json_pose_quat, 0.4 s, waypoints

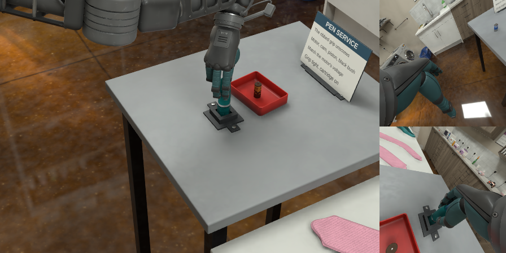R 442 -588 80, -4 -2 -100, -89 -45 4, 20, tips 15 29 125, 24 65 125, 6 64 125, -11 43 55. L 381 -77 137, 0 0 -100, -100 0 0, 96, tips 15 12 123, 21 -106 124, 4 -106 125, -13 -107 122. Camera -370 -1308 916, 53 54 -66, 71 -70 -1
{"right": {"position": [0.442, -0.588, 0.080], "rotation": [0.017, 0.852, -0.523, -0.014], "gripper": 0.020, "thumb": [0.015, 0.029, 0.125], "index": [0.024, 0.065, 0.125], "middle": [0.006, 0.064, 0.125], "ring": [-0.011, 0.043, 0.055]}, "left": {"position": [0.381, -0.077, 0.137], "rotation": [0.000, -0.707, 0.707, 0.000], "gripper": 0.096, "thumb": [0.015, 0.012, 0.123], "index": [0.021, -0.106, 0.124], "middle": [0.004, -0.106, 0.125], "ring": [-0.013, -0.107, 0.122]}}

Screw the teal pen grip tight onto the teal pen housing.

{"right": {"position": [0.442, -0.587, 0.079], "rotation": [0.018, 0.905, -0.425, -0.014], "gripper": 0.027, "thumb": [0.016, 0.025, 0.124], "index": [0.024, 0.069, 0.125], "middle": [0.006, 0.068, 0.126]}}
